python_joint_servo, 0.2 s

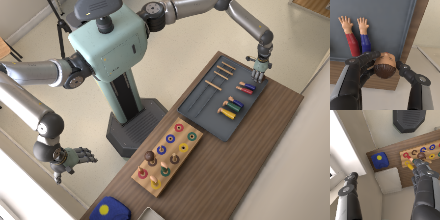R joints -5 141 11 103 -77 50 27, 431 -439 463, 0 0 -100, 0 100 0, 126, tips 0 -75 145, 23 74 147, 0 74 147, -23 74 147. L joints 88 72 -114 67 -56 11 11, 514 632 67, 18 -2 -98, -21 98 -5, 48, tips 0 34 145, 23 -19 146, 0 -32 146, -23 -26 147. Torso joints 770. Base. Camera 882 -292 1454, -37 24 -90, 64 76 -6
right.servo_j([-0.092, 2.463, 0.190, 1.799, -1.339, 0.866, 0.470])
right.gripper.move(0.126)
right.move_thumb(0.000, -0.075, 0.145)
right.move_index(0.023, 0.074, 0.147)
right.move_middle(0.000, 0.074, 0.147)
right.move_ring(-0.023, 0.074, 0.147)
left.servo_j([1.544, 1.263, -1.982, 1.166, -0.980, 0.185, 0.186])
left.gripper.move(0.048)
left.move_thumb(0.000, 0.034, 0.145)
left.move_index(0.023, -0.019, 0.146)
left.move_middle(0.000, -0.032, 0.146)
left.move_ring(-0.023, -0.026, 0.147)
torso.move(0.770)
base.move(0.000, 0.000, 0.000)

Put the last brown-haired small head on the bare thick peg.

left.servo_j([1.552, 1.264, -1.979, 1.168, -0.991, 0.184, 0.184])
left.gripper.move(0.034)
left.move_thumb(0.000, 0.019, 0.142)
left.move_index(0.023, -0.014, 0.145)
left.move_middle(0.000, -0.024, 0.145)
left.move_ring(-0.023, -0.017, 0.145)
